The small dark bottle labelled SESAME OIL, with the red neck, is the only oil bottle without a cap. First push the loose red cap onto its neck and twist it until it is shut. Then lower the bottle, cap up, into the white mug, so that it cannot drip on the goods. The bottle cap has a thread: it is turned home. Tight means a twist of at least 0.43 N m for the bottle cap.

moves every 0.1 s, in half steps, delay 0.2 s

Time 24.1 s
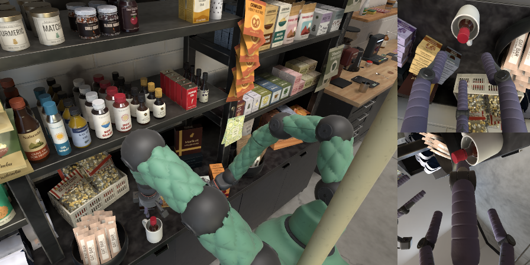C537 R506748445419552473537581546083e592637450 L470734429498597524467522408054e481601367

hold
hold
hold
hold
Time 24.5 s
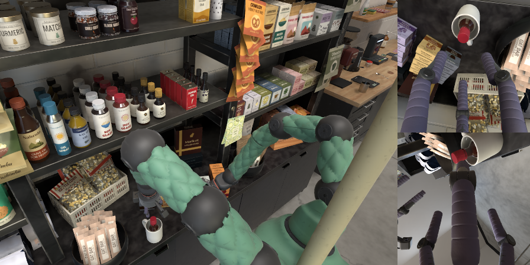C537 R506748445419552473537581546083e592637450 L470734429498597524467522408054e481601367

hold
hold
hold
hold
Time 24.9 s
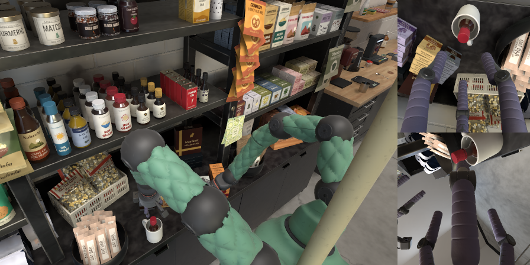C537 R506748445419552473537581546083e592637450 L470734429498597524467522408054e481601367

done
